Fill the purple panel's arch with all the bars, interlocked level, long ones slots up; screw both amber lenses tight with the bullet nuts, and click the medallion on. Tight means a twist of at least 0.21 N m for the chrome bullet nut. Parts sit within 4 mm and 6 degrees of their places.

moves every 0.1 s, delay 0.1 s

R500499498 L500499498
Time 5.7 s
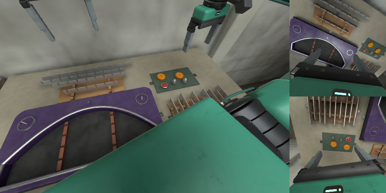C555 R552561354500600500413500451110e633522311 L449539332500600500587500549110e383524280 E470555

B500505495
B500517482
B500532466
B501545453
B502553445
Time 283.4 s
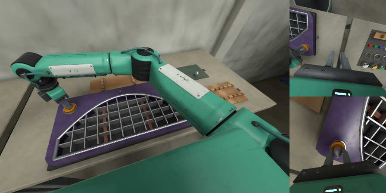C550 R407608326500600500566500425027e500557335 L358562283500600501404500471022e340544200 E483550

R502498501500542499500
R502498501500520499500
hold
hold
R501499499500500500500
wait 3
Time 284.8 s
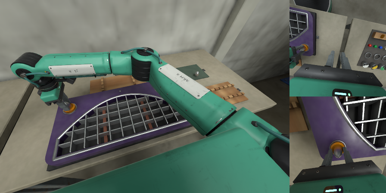C550 R407608326500600500534500406035e500557334 L358562283500600501404500471022e340545199 E483550

R502498501500461501500
R502498501500450501500
R502499500500448501500
R501499499500447501500
R501499499500447502500
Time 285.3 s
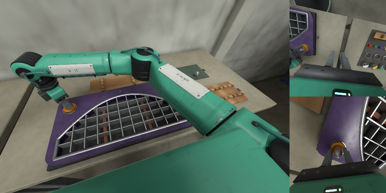C550 R407608326501600500590499456035e500556334 L358562283500600501404500471022e340545199 E483550

R501499499500448502500
R502499500500448501500
R501499500500448501500
R501499499500448502500
R501499499500448502500
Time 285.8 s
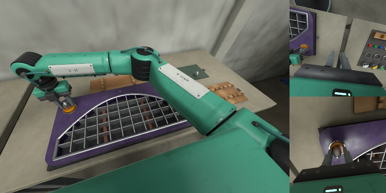C550 R407608327501600500591499542035e500556334 L358562283500600501404500471022e340545199 E483550

R502499499500447501500
R501499499500447501500
R501499499500448502500
R501498500500448502500
R502498500500448501500
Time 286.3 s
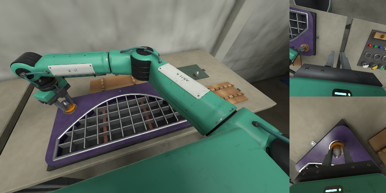C550 R407608326500600500507500600035e500556334 L358562283500600501404500471022e340545199 E483550

R502499499500448501500
R501499499500448502500
R501499500500448502500
R501499500500447501500
R501499499500447501500
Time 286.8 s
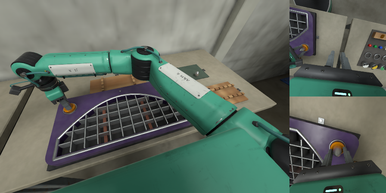C550 R407608327500600500421500561035e500556334 L358562283500600501404500471022e340545199 E483550

R501499499500448501500
R502499499500448501500
R502499499500448501500
R501499499500448502500
R501499499500448502500
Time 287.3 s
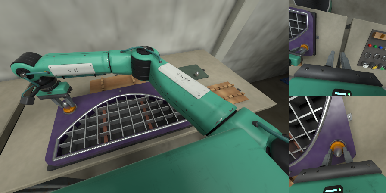C550 R407608326501600500405501469035e500556334 L358562283500600501404500471022e340545199 E483550

R501499500500447501500
R502498500500447501500
R501498499500448501500
R501499499500450501500
R501499499500467501500
